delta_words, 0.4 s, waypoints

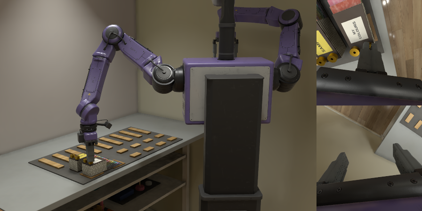R 338 216 1935, 0 100 0, -100 0 -1, 94. L -291 590 1493, 0 100 0, 37 0 -93, 4. Base. Camera 678, 0 24 97, 100 1 0

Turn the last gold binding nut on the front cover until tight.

R left 1 tipaway 0 L left 1 up 4 cw 27 open 24 B500500499
